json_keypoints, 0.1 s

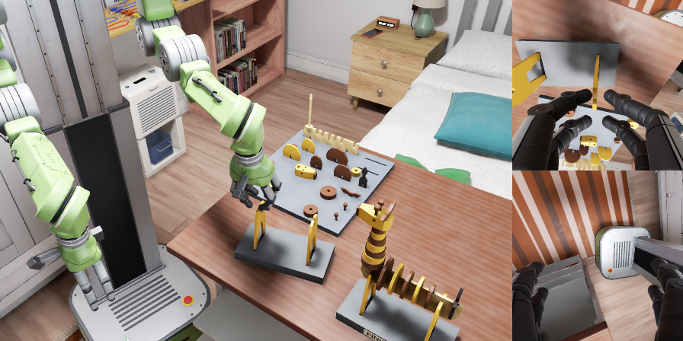R 397 -193 89, -23 0 -97, -97 1 23, 126, tips 18 -74 147, 18 74 147, -18 74 147, -18 -74 147. L 518 187 167, -11 21 -97, -87 -48 0, 13, tips 18 15 147, 18 -15 147, -18 -14 147, -18 14 147. Base. Camera 1124 -289 855, -62 48 -62, 63 77 -3
{"right": {"points": [424.0, -193.6, 206.0, 467.7, -193.8, 72.4, 325.4, -192.9, 105.8], "thumb": [18.4, -73.9, 146.6], "index": [18.4, 73.7, 146.7], "middle": [-18.4, 73.7, 146.7], "ring": [-18.4, -73.7, 146.6]}, "left": {"points": [531.6, 162.5, 283.9, 503.3, 179.3, 167.3, 532.5, 195.5, 167.4], "thumb": [18.5, 14.6, 146.8], "index": [18.4, -14.8, 147.0], "middle": [-18.4, -14.4, 146.6], "ring": [-18.4, 14.1, 146.6]}, "base": [0.0, 0.0, 0.000]}

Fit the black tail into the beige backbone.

{"right": {"points": [423.7, -193.8, 206.0, 467.5, -193.9, 72.6, 325.2, -193.0, 105.8], "thumb": [18.4, -73.8, 146.7], "index": [18.4, 73.6, 146.7], "middle": [-18.4, 73.6, 146.7], "ring": [-18.4, -73.2, 147.2]}, "left": {"points": [531.5, 180.7, 300.8, 497.8, 195.0, 184.2, 538.4, 216.7, 184.3], "thumb": [18.4, 21.4, 146.8], "index": [18.4, -21.6, 147.0], "middle": [-18.4, -21.4, 146.5], "ring": [-18.4, 21.2, 146.6]}}
